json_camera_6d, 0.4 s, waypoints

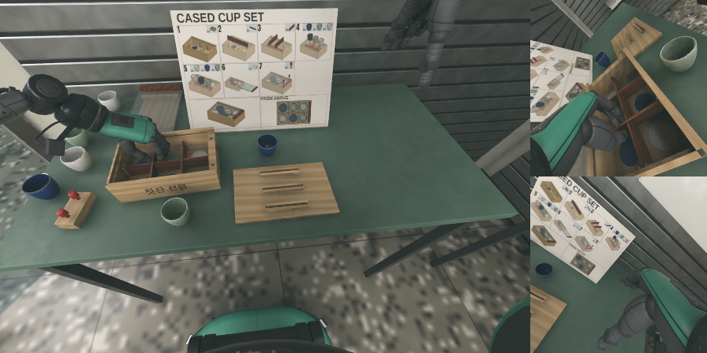R 225 -188 348, -2 59 81, -10 -80 58, 96, tips 15 -12 123, 21 106 124, 4 106 125, -13 107 122, -28 104 102. L -281 -46 550, -1 52 85, -97 19 -13, 9, tips 15 -35 125, 24 -59 126, 7 -60 125, -10 -41 60, -21 -37 56. Base. Camera 1258, 2 -59 -81
{"right": {"position": [0.225, -0.188, 0.348], "rotation": [-0.994, 0.075, -0.075, -0.105, -0.804, 0.585], "gripper": 0.096, "thumb": [0.015, -0.012, 0.123], "index": [0.021, 0.106, 0.124], "middle": [0.004, 0.106, 0.125], "ring": [-0.013, 0.107, 0.122], "little": [-0.028, 0.104, 0.102]}, "left": {"position": [-0.281, -0.046, 0.550], "rotation": [0.228, 0.832, -0.505, -0.974, 0.188, -0.130], "gripper": 0.009, "thumb": [0.015, -0.035, 0.125], "index": [0.024, -0.059, 0.126], "middle": [0.007, -0.060, 0.125], "ring": [-0.010, -0.041, 0.060], "little": [-0.021, -0.037, 0.056]}, "base": [0.000, 0.000, 0.000]}

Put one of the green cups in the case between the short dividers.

{"right": {"position": [0.225, -0.188, 0.348], "rotation": [-0.994, 0.075, -0.075, -0.105, -0.804, 0.585], "gripper": 0.096, "thumb": [0.015, -0.012, 0.123], "index": [0.021, 0.106, 0.124], "middle": [0.004, 0.106, 0.125], "ring": [-0.013, 0.107, 0.122], "little": [-0.028, 0.104, 0.102]}, "left": {"position": [-0.281, -0.051, 0.543], "rotation": [0.228, 0.832, -0.505, -0.974, 0.188, -0.129], "gripper": 0.013, "thumb": [0.015, -0.033, 0.125], "index": [0.024, -0.061, 0.125], "middle": [0.006, -0.060, 0.125], "ring": [-0.010, -0.041, 0.065], "little": [-0.021, -0.039, 0.058]}, "base": [0.000, 0.000, 0.000]}
